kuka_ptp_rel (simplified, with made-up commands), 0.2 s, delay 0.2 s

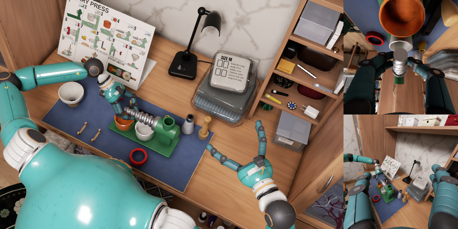R joints 12 65 72 136 122 -65 80, 311 -285 515, 66 75 -7, 74 -64 20, 126, tips 0 -75 146, 12 74 147, -12 74 147. L joints 62 67 -45 108 -72 59 40, 460 117 134, -1 -69 -72, 100 -1 0, 25, tips 0 21 145, 12 -18 146, -12 -23 146. Torso joints 437. Base. Camera -273 -296 1442, 51 18 -84, 44 -89 8

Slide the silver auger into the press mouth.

L: PTP_REL {A1 1.33, A2 -1.85, A3 -1.05, A4 0.33, A5 -1.96, A6 -0.40, A7 2.66}
L: GRIP(10.0)
L: SET_thumb({thumb_x 0.0, thumb_y -3.8, thumb_z -1.9})
L: SET_index({index_x 0.0, index_y 4.0, index_z -2.0})
L: SET_middle({middle_x 0.0, middle_y 3.8, middle_z -1.9})
